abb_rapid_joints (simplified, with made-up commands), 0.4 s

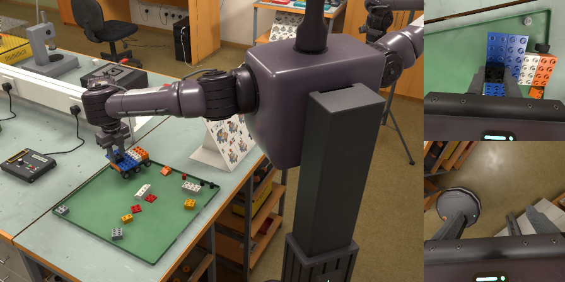R joints -5 117 -4 106 -73 23 110, 389 -474 302, 0 0 -100, 0 -100 0, 110. L joints 71 63 -87 70 -74 -4 -59, 493 468 101, 0 0 -100, 42 -91 0, 30. Torso joints 814. Base. Camera -724 498 970, 78 -25 -57, -32 -95 -3
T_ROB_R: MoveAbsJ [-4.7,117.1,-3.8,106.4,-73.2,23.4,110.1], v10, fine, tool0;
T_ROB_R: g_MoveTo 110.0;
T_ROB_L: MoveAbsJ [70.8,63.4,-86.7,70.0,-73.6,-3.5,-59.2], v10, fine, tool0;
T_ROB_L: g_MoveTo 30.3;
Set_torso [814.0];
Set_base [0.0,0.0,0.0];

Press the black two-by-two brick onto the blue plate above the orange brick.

T_ROB_L: MoveAbsJ [70.3,63.2,-86.8,69.7,-73.0,-3.4,-59.4], v10, fine, tool0;
T_ROB_L: g_MoveTo 0.0;
Set_base [-0.1,0.1,0.0];
